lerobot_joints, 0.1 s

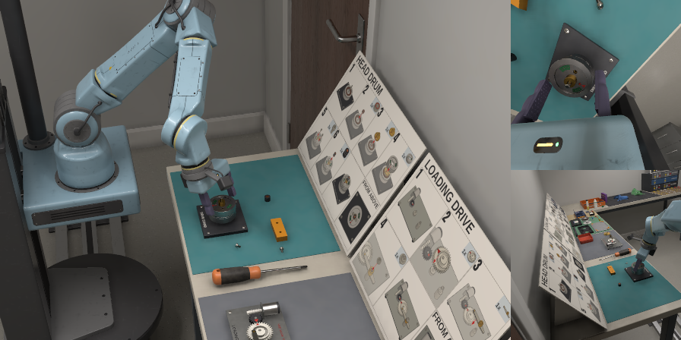R joints 4 46 -79 119 54 65 91, 324 -397 860, 20 -24 -95, -74 -67 1, 72. Torso joints 381. Base. Camera 118 -1781 2006, 17 78 -60, 97 -23 -2
{"j1.pos": 4.0, "j2.pos": 46.0, "j3.pos": -79.0, "j4.pos": 118.8, "j5.pos": 54.2, "j6.pos": 64.5, "j7.pos": 91.1, "grip.pos": 100, "t1.pos": 381.4, "forward.pos": 0.0, "left.pos": 0.0, "turn_left.pos": 0.0}

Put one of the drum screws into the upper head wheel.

{"j1.pos": 3.4, "j2.pos": 43.5, "j3.pos": -80.3, "j4.pos": 116.6, "j5.pos": 48.8, "j6.pos": 66.4, "j7.pos": 91.4, "grip.pos": 100, "t1.pos": 381.5, "forward.pos": 0.0, "left.pos": -0.2, "turn_left.pos": 0.0}
